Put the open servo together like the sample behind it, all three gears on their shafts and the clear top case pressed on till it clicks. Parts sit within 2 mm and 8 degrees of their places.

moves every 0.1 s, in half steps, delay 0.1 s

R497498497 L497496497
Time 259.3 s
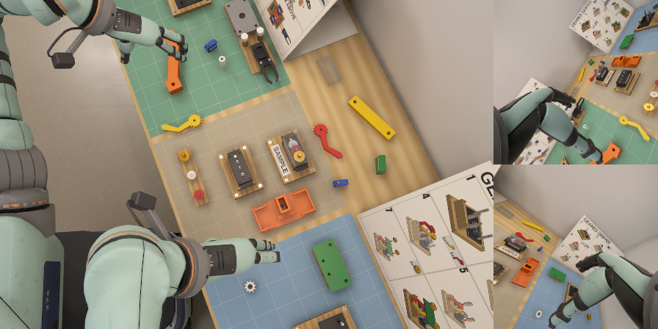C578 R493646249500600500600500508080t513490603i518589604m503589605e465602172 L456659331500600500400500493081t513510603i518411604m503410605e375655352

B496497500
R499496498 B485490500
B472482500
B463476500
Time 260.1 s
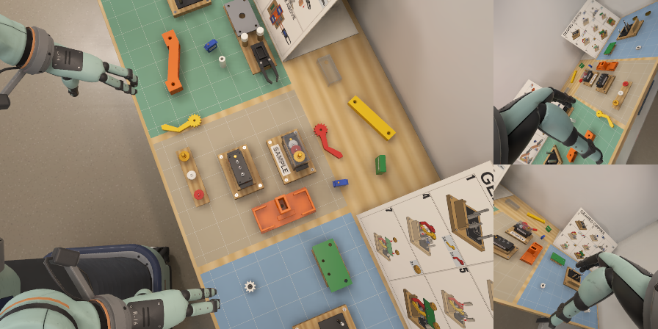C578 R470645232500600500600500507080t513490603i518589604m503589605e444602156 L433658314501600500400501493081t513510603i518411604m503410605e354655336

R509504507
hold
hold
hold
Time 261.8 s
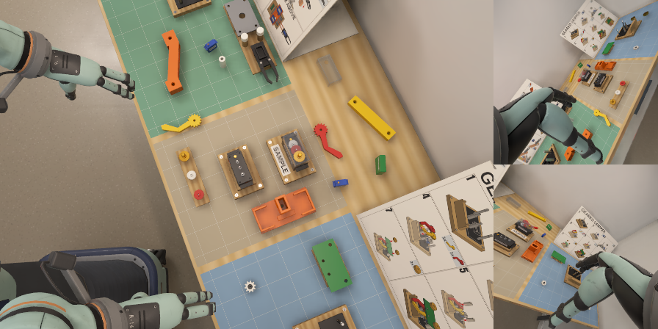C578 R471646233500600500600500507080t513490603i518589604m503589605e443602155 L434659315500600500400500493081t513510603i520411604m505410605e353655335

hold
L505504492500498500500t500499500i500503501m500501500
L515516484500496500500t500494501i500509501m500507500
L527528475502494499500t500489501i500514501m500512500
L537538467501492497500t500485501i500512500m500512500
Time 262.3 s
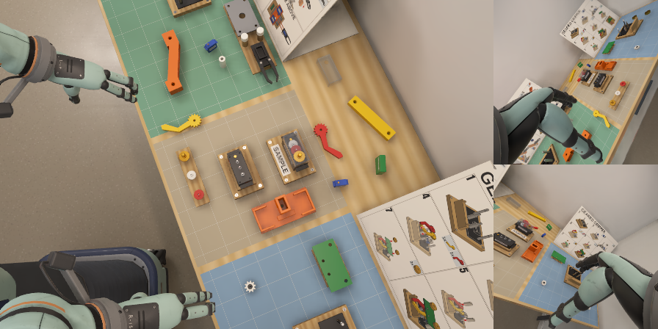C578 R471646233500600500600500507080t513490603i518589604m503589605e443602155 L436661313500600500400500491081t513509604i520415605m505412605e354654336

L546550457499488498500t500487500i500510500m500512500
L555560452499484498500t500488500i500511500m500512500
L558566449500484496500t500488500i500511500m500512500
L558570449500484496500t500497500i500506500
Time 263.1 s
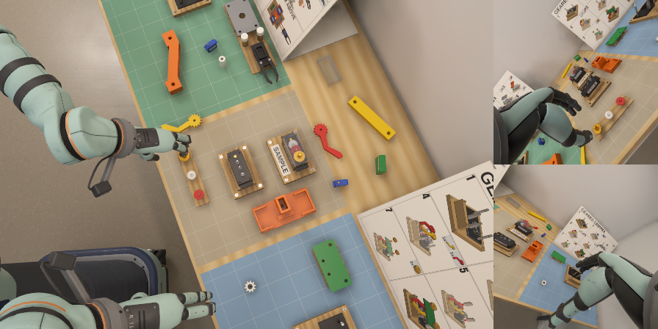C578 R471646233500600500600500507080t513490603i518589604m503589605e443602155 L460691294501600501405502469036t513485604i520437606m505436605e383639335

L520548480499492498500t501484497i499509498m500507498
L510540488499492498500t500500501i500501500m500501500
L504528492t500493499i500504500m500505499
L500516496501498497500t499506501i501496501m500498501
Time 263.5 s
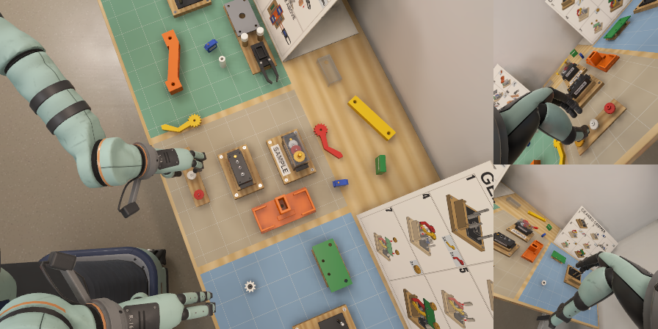C578 R471646233500600500600500507080t513490603i518589604m503589605e443602155 L465702290503600501407503463024t513478604i519442605m505440604e392636332

L497508499
hold
hold
L499496498500500500500
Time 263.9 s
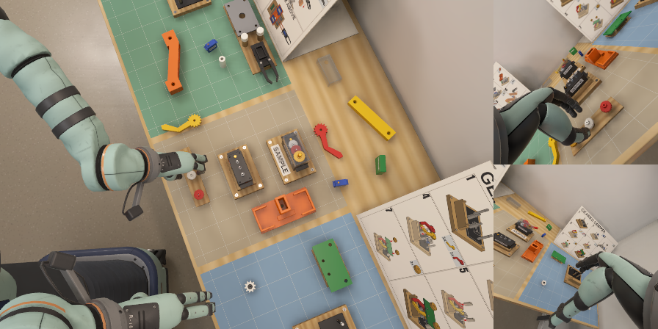C578 R471646233500600500600500507080t513490603i518589604m503589605e443602155 L465704290503600502407504463030t512481604i520439605m505439605e392636332

hold
L499506498
L501516497
L501520497
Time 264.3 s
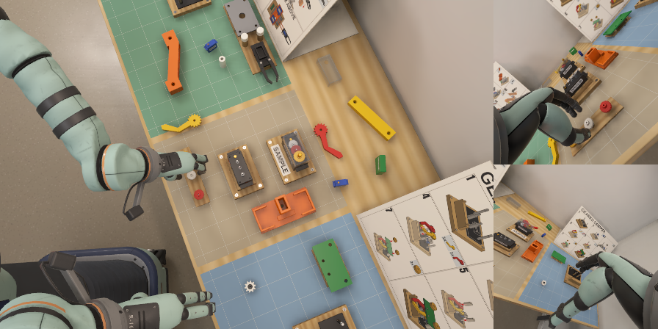C578 R471646233500600500600500507080t513490603i518589604m503589605e443602155 L465705290503600501407504463030t512482604i520439605m505439605e393636332

L499518498
L497512499
L497506499e509492495
hold
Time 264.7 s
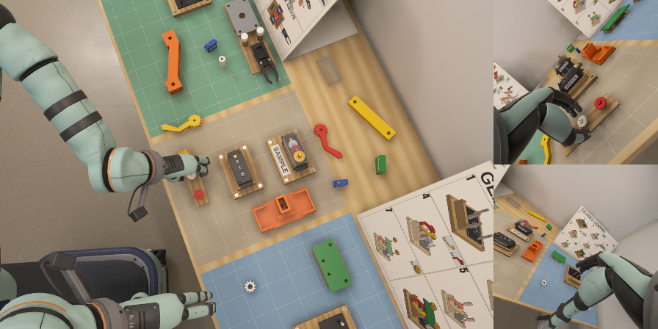C578 R471646233500600500600500507080t513490603i518589604m503589605e443602155 L465710290503600501407503463030t512482604i520439605m505439605e396636331

hold
hold
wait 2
L496494495
L496492495
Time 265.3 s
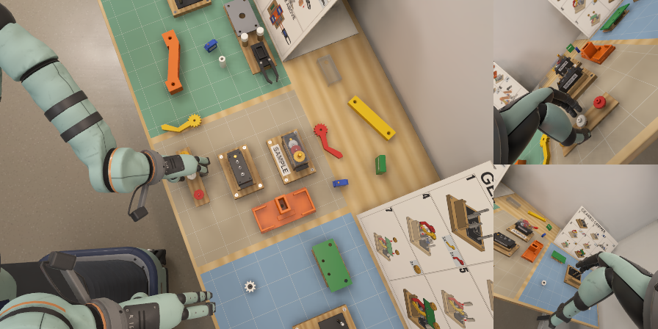C578 R471646233500600500600500507080t513490603i518589604m503589605e443602155 L465710290503600501407504463030t512482604i520439605m505439605e396635331

hold
hold
L498500501
hold
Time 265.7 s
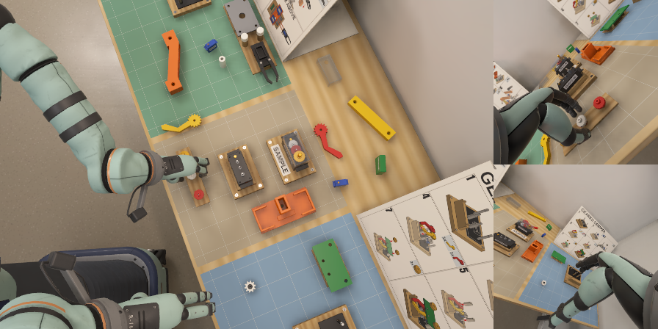C578 R471646233500600500600500507080t513490603i518589604m503589605e443602155 L465710290503600501407504463030t512482604i520439605m505439605e396635331

hold
L499498498
hold
hold
Lt500498500i500503500m500502500
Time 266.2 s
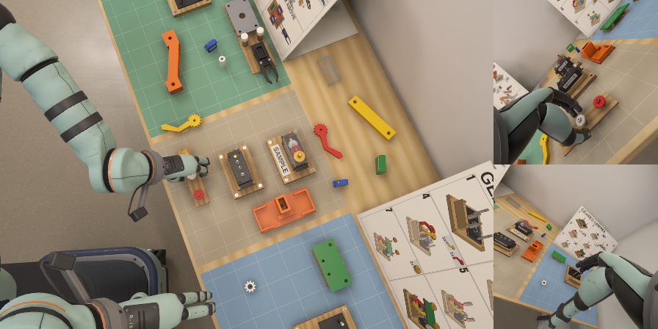C578 R471646233500600500600500507080t513490603i518589604m503589605e443602155 L465710290503600501407504463030t512482604i520439605m505439605e396635331

Lt500492500i500509500m500508500
Lt500489500i500511500m500512500
Lt501497500i500501500m500501500
Lt501496499i499501499m500501499
Lt501500500i499502500m500501500
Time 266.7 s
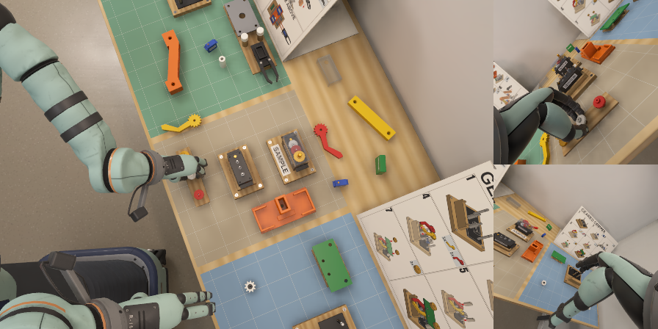C578 R471646233500600500600500507080t513490603i518589604m503589605e443602155 L465710290503600501407504463016t513475604i520446606m505446605e396635331

L497494499t500497499i500505499m500504499
L497490499
L497484499
L499474498m500501500
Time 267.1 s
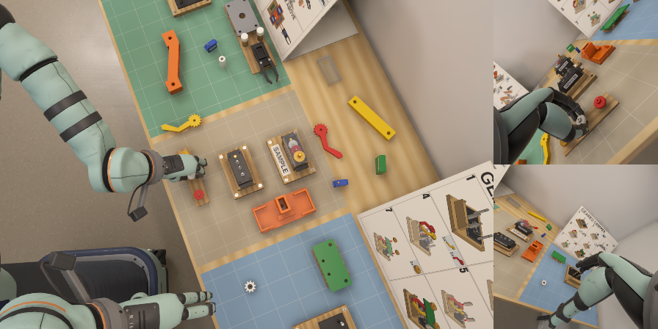C578 R471646233500600500600500507080t513490603i518589604m503589605e443602155 L465709290503600501407504463013t513474604i520449605m505448604e395636331

L501462497
L511446500i499501500
L525436504
L550448509
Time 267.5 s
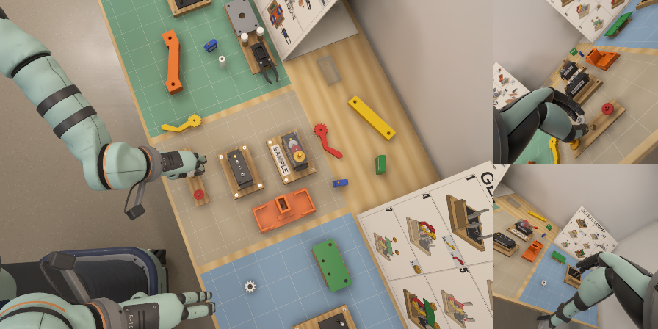C578 R471646233500600500600500507080t513490603i518589604m503589605e443602155 L467700290503600501407504463013t513474604i520448605m505448605e393635332

L571464514
L576480515
L571494512
L555506510
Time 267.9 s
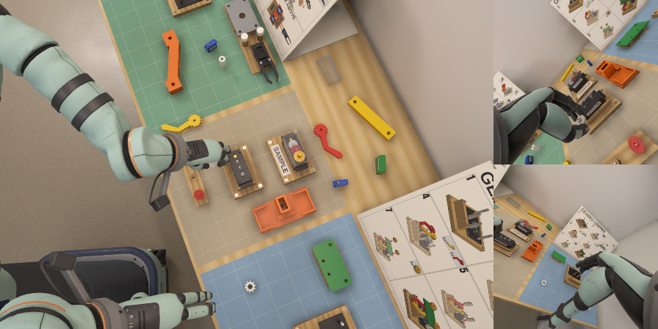C578 R471646233500600500600500507080t513490603i518589604m503589605e443602155 L482694293503600501407503463013t513474604i520448605m505448605e402630326

L537512508
L518514504e523506492
L504514500
L499508498
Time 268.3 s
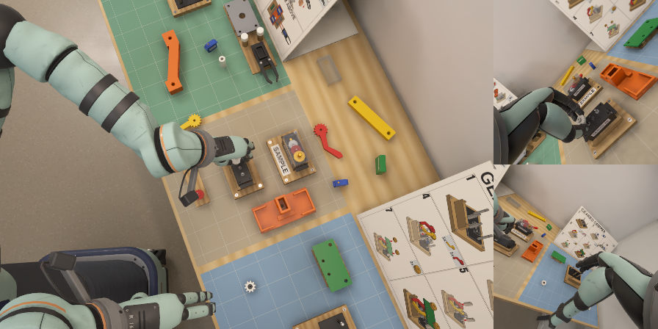C578 R471646233500600500600500507080t513490603i518589604m503589605e443602155 L490697295503600501407503463013t513474604i520448605m505448605e407630324

hold
hold
hold
L497498499
L496502500
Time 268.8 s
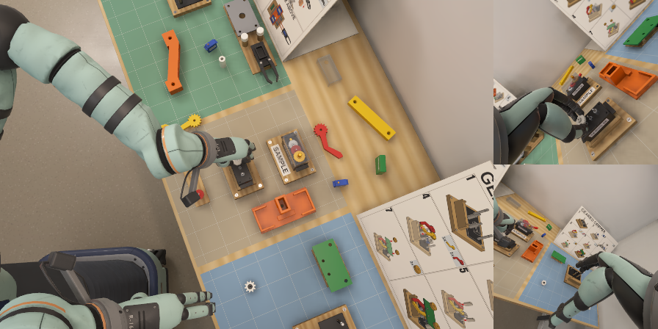C578 R471646233500600500600500507080t513490603i518589604m503589605e443602155 L490698295503600501407504463013t513474604i520448605m505448605e407630324

L497504499
hold
L497498499
hold
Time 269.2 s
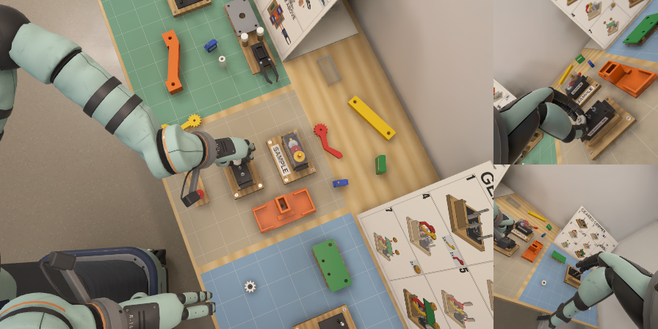C578 R471646233500600500600500507080t513490603i518589604m503589605e443602155 L490699295503600501407504463013t513474604i520448605m505448605e407630324

hold
hold
L499498498t501498500i500503500
hold
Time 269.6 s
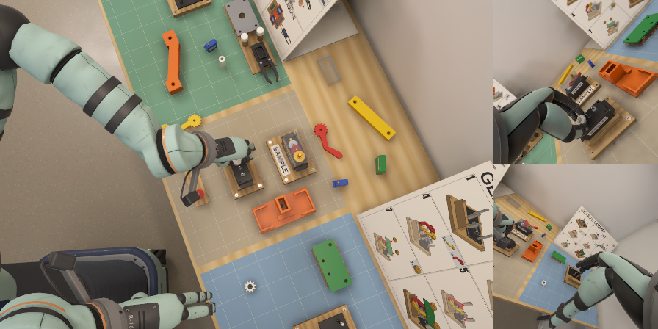C578 R471646233500600500600500507080t513490603i518589604m503589605e443602155 L490699295503600501407504463013t513474604i520448605m505448605e407630324

hold
hold
Lt501496499m500502500
hold
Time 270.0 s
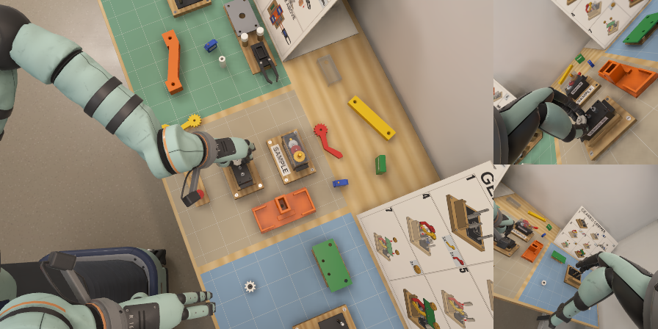C578 R471646233500600500600500507080t513490603i518589604m503589605e443602155 L490700295503600501407504463013t514474604i520449606m505448605e407630324

hold
L499498496
hold
L497498499
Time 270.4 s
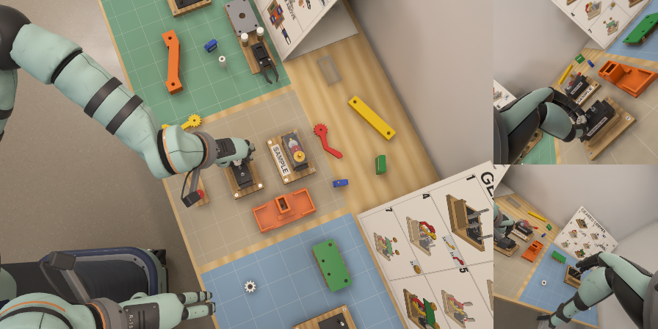C578 R471646233500600500600500508080t513490603i518589604m503589605e443602155 L490700295503600501407504463013t514474604i520449606m505449605e407630324

L497500499
hold
L497498497
hold
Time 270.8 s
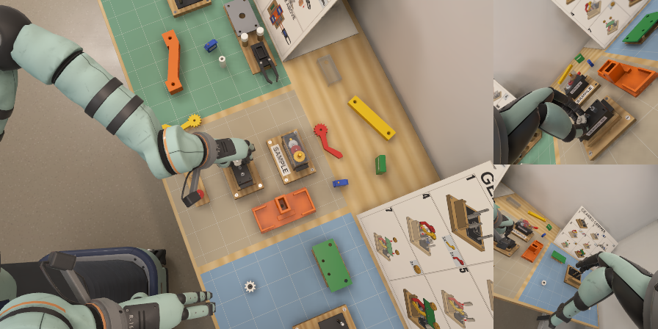C578 R471646233500600500600500507080t513490603i518589604m503589605e443602155 L490700295503600501407504463013t514474604i520449606m505449605e407631324

hold
Lt499497500
Lt500499500i500501500m500501500
Lt500501500i500499500m500499500
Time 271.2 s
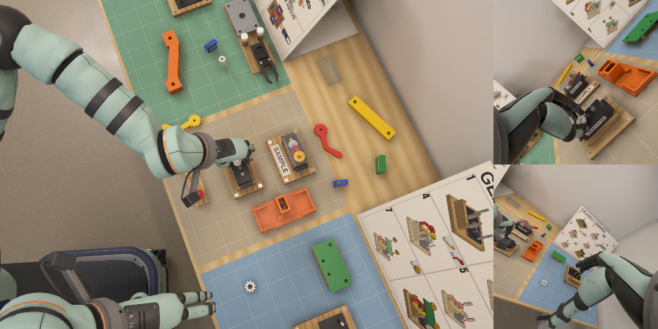C578 R471646233500600500600500507080t513490603i518589604m503589605e443602155 L490700295503600501407504463013t514474604i520449606m505449605e407631324

Lt500501500i500499500m500498500
Lt500502500i500498500m500498500
Lt500503500i500497500m500497500
Lt500506500i500493500m500493500
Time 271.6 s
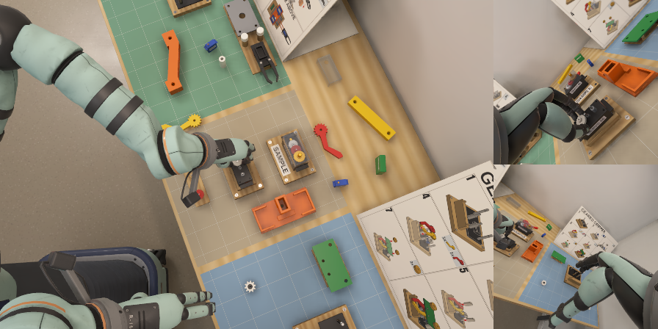C578 R471646233500600500600500507080t513490603i518589604m503589605e443602155 L490700295503600501407504463017t513476604i520446606m505446605e407631324

L499496498t500506500i500492499m500493500
hold
Lt499502500m500497500
hold
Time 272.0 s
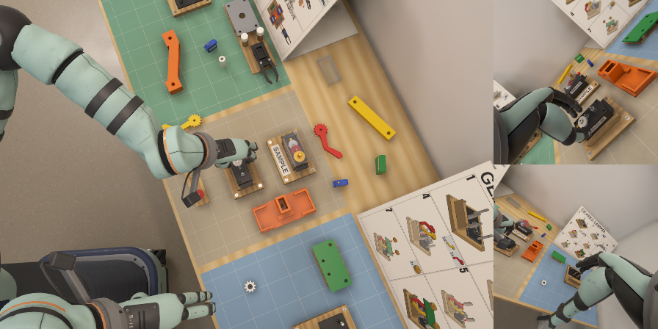C578 R471646233500600500600500507080t513490603i518589604m503589605e443602155 L490700295503600501407504463030t513482604i520439605m505439605e407630324

hold
L497494499
L497482499
L493470494
L475468479
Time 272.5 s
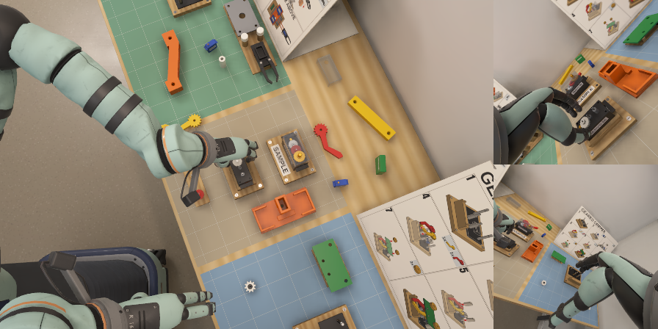C578 R471646233500600500600500507080t513490603i518589604m503589605e443602155 L490697295503600501407504463031t513482604i520439605m505439605e406630324

L452472462
L432484448
L422502439
L432528444e506502498
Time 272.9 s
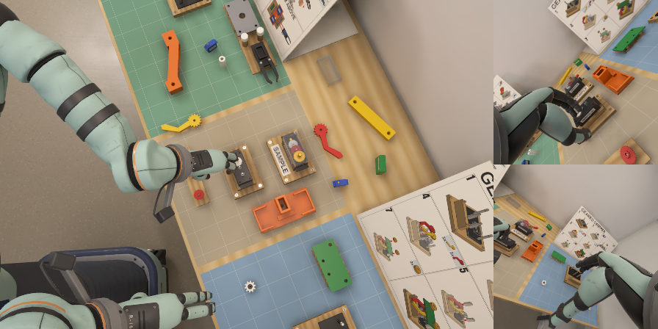C578 R471646233500600500600500507080t513490603i518589604m503589605e443602155 L478694286504600502407504463031t513482604i520439605m505439605e402629326

L448548457e521506492
L470556477e526506490
L488552491e528506490
L495538498e523508492
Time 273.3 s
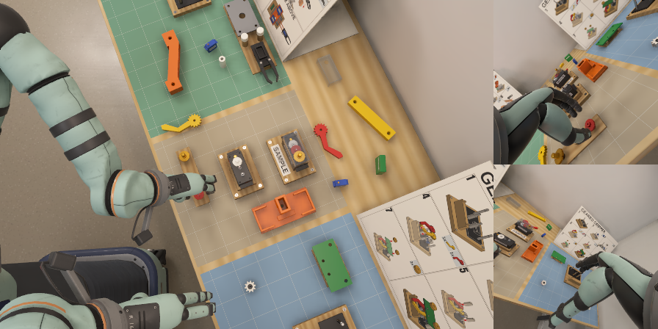C578 R471646233500600500600500507080t513490603i518589604m503589605e443602155 L469705279504600502407504463031t513482604i520439605m505439605e405630325

L497522497
hold
L499498498
hold
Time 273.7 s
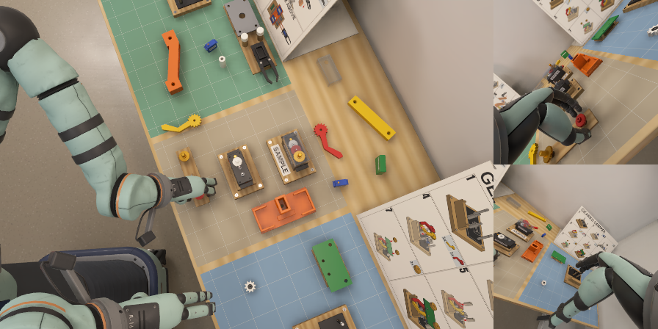C578 R471646233500600500600500507080t513490603i518589604m503589605e443602155 L469710279503600501407504463031t513482604i520439605m505439605e408631324

hold
Lt500497500i500502500m500503500
Lt500491500i500508500m500509500
Lt500496500i500505500m500504500
Lt500496499i499502500m500502499
Lt500499500i500502500m500503500
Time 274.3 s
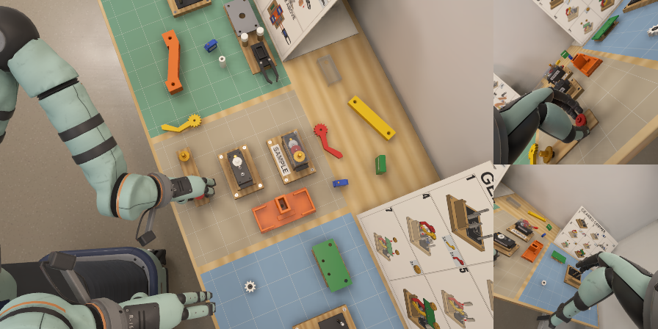C578 R471646233500600500600500507080t513490603i518589604m503589605e443602155 L469710279503600501407504463020t513476604i520444605m505445606e408631324

Lt500497500i500505500m500505500
Li500505500
Lt500496500i500505500m500501500
Lt500497499i499501499m500502498
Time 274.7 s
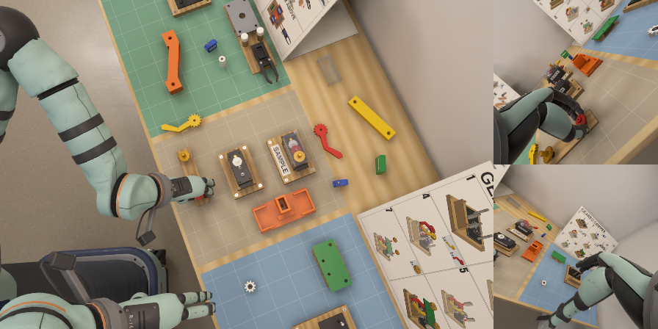C578 R471646233500600500600500507080t513490603i518589604m503589605e443602155 L469710279503600501407504463016t513475604i520447606m506447606e408631324

hold
Lm500503499
L497490499
L497484499m500502500
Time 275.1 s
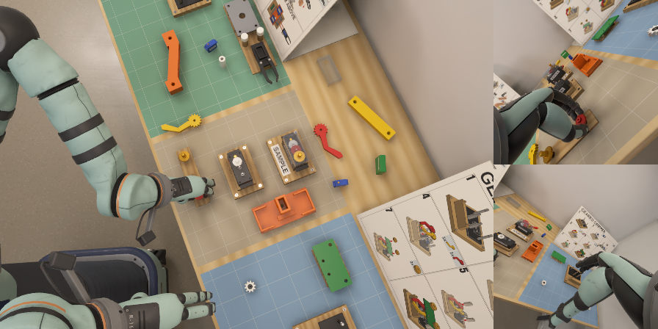C578 R471646233500600500600500507080t513490603i518589604m503589605e443602155 L469710279503600501407504463015t513475604i520446605m506447605e408631324

L497474497
L499462498
L510446503
L521436511
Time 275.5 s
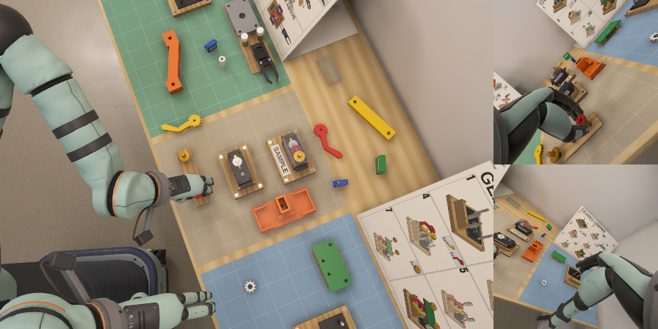C578 R471646233500600500600500507080t513490603i518589604m503589605e443602155 L470703279503600501407504463016t513475604i520447605m506447605e404629325

L543446525
L562462535
L565478538
L560492535e523504492
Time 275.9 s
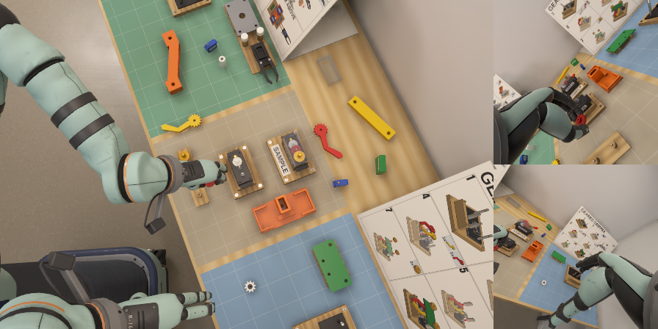C578 R471646233500600500600500507080t513490603i518589604m503589605e443602155 L479694285503600501407503463016t513475604i520447605m506447605e403628325

L549504529
L535512519
L517514511
L505514502
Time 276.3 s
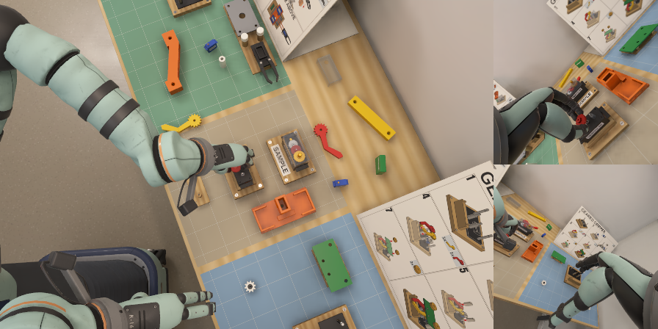C578 R471646233500600500600500507080t513490603i518589604m503589605e443602155 L491695292503600501407503463016t513475604i520447605m506447605e408629322

hold
L497500497
hold
hold
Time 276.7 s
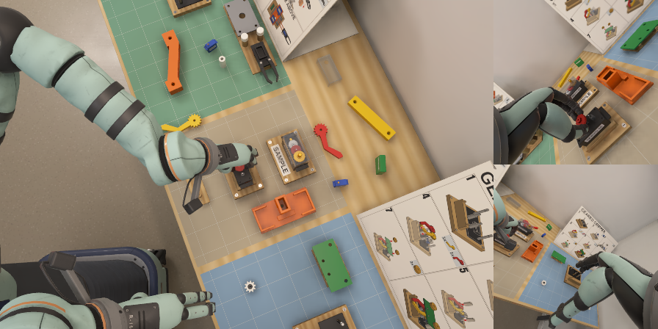C578 R471646233500600500600500507080t513490603i518589604m503589605e443602155 L491697292503600501407503463016t513475604i520447605m506447605e409629322

L497498499
L498500501
L499502498
L499502498
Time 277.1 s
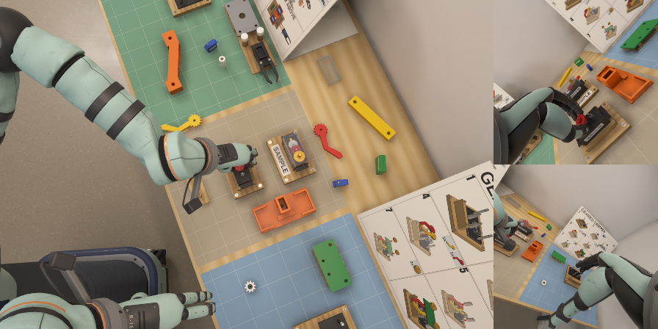C578 R471646233500600500600500507080t513490603i518589604m503589605e443602155 L491698292503600501407504463016t513475604i520447605m506447605e409629322

L497500499
hold
hold
hold
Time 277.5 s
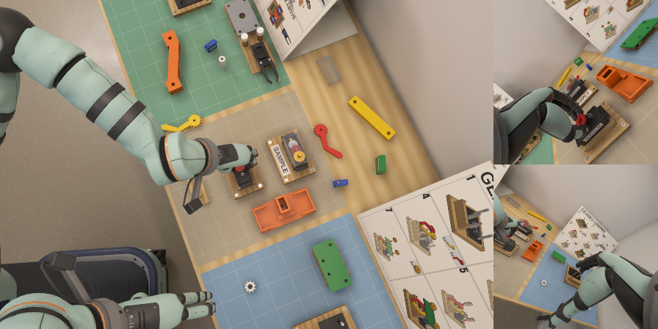C578 R471646233500600500600500507080t513490603i518589604m503589605e443602155 L491699292503600501407504463015t513475604i520446605m506447605e409629322

L499498498
hold
hold
L497496497
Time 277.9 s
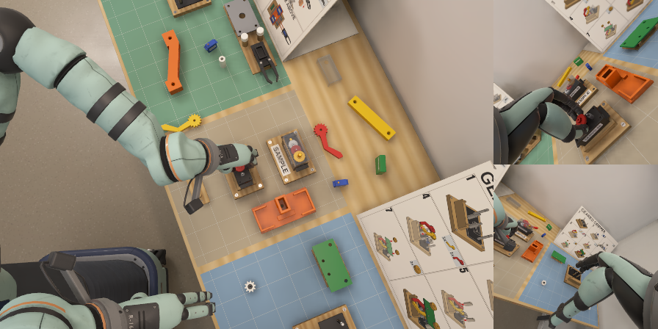C578 R471646233500600500600500507080t513490603i518589604m503589605e443602155 L491699292503600501407504463016t513475604i520446605m506447605e409629322

hold
hold
L497498499
hold
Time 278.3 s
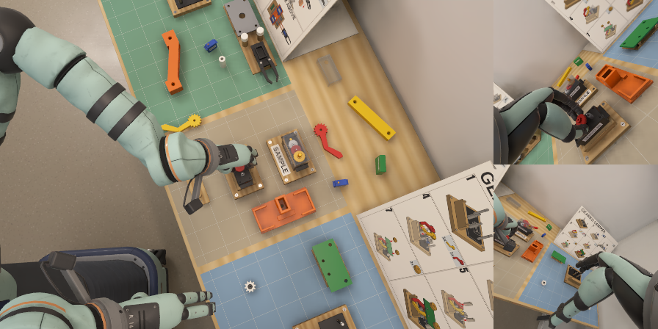C578 R471646233500600500600500507080t513490603i518589604m503589605e443602155 L491699292503600501407504463016t513475604i520446605m506447605e409629322

L497500497
L497502497
L499502498
L499502498
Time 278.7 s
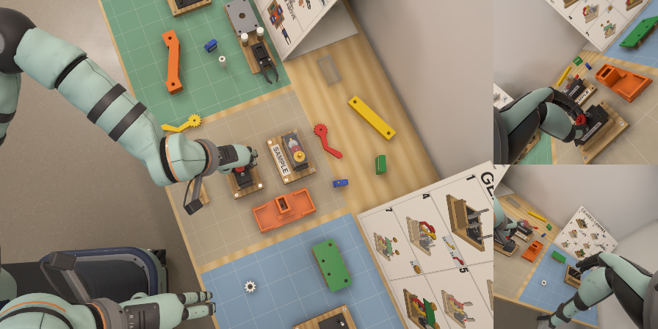C578 R471646233500600500600500507080t513490603i518589604m503589605e443602155 L491700292503600501407503463015t513475604i520446605m506447605e410629322

hold
hold
hold
Lt499499500i500501500
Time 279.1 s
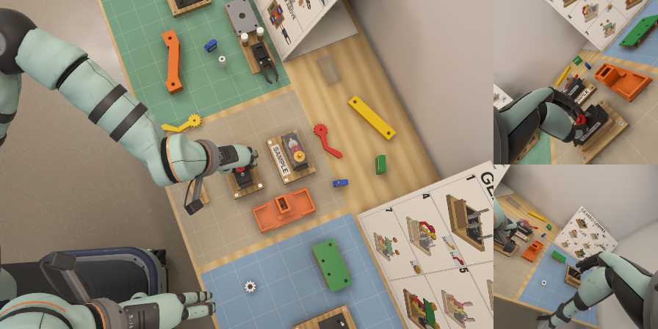C578 R471646233500600500600500507080t513490603i518589604m503589605e443602155 L491700292503600501407504463015t513475604i520446605m506447605e410630322

Lt501500500i500500501m500501500
Lt500501500i500499500m500499500
Lt500502500i500498500m500498500
Lt500502500i500497500m500497500
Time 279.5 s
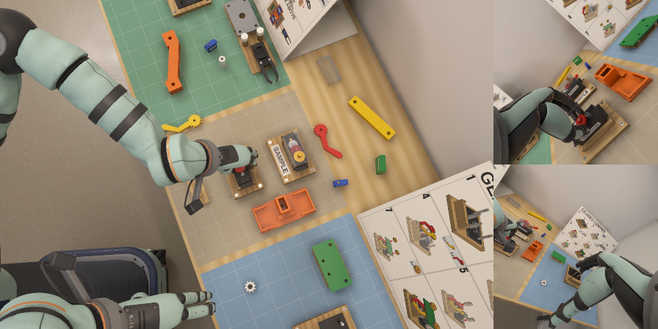C578 R471646233500600500600500507080t513490603i518589604m503589605e443602155 L491700292503600501407504463018t513476604i520445605m506446606e410630322

Lt500503500i500496500m500496500
Lt500503500m500495500
Lt500503500i500498500
Li500498500
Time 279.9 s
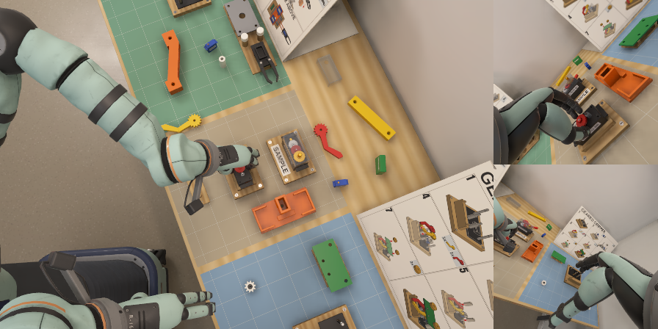C578 R471646233500600500600500507080t513490603i518589604m503589605e443602155 L491700292503600501407504463025t513480604i520442605m506441606e410630322

hold
L497490499
L497474499
L479466501
